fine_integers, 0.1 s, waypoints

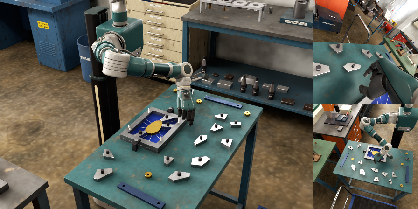R 535 -228 83, 0 -1 -100, 59 -81 1, 15, tips 15 26 124, 15 68 126, 7 44 70, -10 40 62, -21 39 57. Base. Camera 1050 -1426 993, -42 74 -53, 88 48 -3
53471,-22759,8308,29746,9715,-49,1463,1497,2601,12432,1534,6752,12577,672,4376,7043,-977,4027,6236,-2144,3915,5667,0,0,0

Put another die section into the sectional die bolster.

59447,-22361,8324,29762,9278,118,1527,1513,2528,12419,1535,6793,12551,667,4361,7242,-984,3944,6407,-2152,3951,5875,-43,-43,-2
